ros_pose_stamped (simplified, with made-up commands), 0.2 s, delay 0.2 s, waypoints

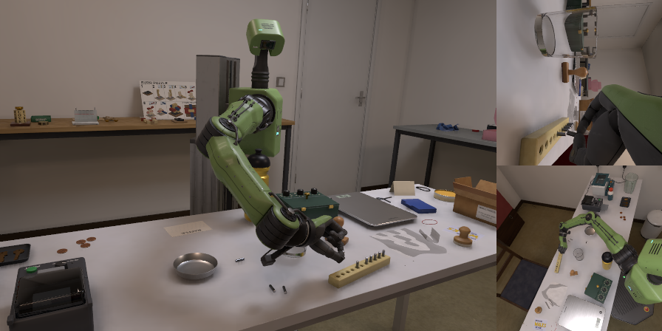R 410 -532 804, 80 20 -57, -10 97 21, 0, tips 18 37 106, 19 54 108, 6 44 65, -10 42 58. Base. Camera 403 -1352 1196, -27 93 -24, 96 28 4
pose: {position: {x: 0.4100, y: -0.5321, z: 0.8043}, orientation: {x: 0.001, y: 0.886, z: 0.116, w: 0.449}}
gripper: {position: 0.0000}
thumb: {thumb_x: 0.0178, thumb_y: 0.0372, thumb_z: 0.1062}
index: {index_x: 0.0189, index_y: 0.0537, index_z: 0.1079}
middle: {middle_x: 0.0062, middle_y: 0.0442, middle_z: 0.0650}
ring: {ring_x: -0.0102, ring_y: 0.0422, ring_z: 0.0580}
base: {forward: 0.0000, left: 0.0000, turn_left: 0.000}

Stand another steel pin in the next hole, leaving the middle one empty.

pose: {position: {x: 0.4366, y: -0.5164, z: 0.8090}, orientation: {x: -0.077, y: 0.836, z: 0.062, w: 0.539}}
thumb: {thumb_x: 0.0178, thumb_y: 0.0397, thumb_z: 0.1046}
index: {index_x: 0.0196, index_y: 0.0505, index_z: 0.1059}
middle: {middle_x: 0.0062, middle_y: 0.0442, middle_z: 0.0670}
ring: {ring_x: -0.0102, ring_y: 0.0412, ring_z: 0.0597}
base: {forward: 0.0001, left: 0.0000, turn_left: 0.000}
